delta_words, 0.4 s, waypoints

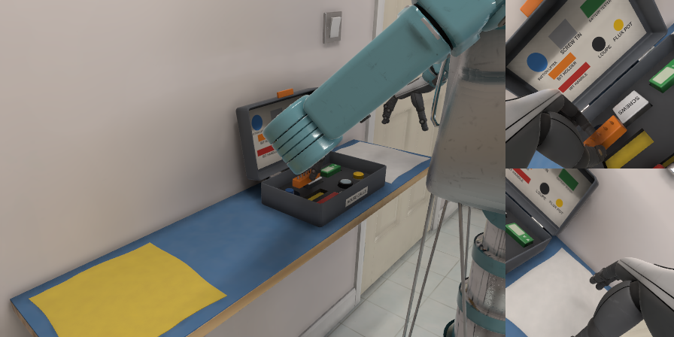R 423 351 1157, 0 100 0, -72 0 70, 96, tips 15 -12 123, 21 106 124, 4 106 125. L 118 404 937, 0 100 0, 74 0 -67, 8, tips 16 -30 123, 15 -62 125, 7 -44 63. Base. Camera 488, -1 38 92, 100 3 0

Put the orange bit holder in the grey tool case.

R right 0t500500500i500500500 L right 18 down 29 away 3 cw 2 close 8t501488496i502513496m500500501 B500500500
